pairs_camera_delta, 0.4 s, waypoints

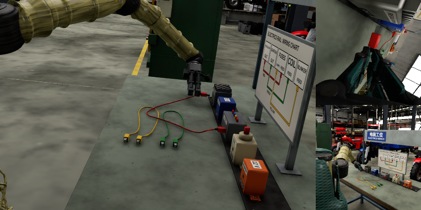R 155 -60 1564, -8 69 -72, 9 -71 -70, 7. Camera 477, 9 -94 -32

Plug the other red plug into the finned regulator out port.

position x=+5 y=+7 z=+3 rotation rx=+0.0 ry=+0.0 rz=-0.1 grip=-7
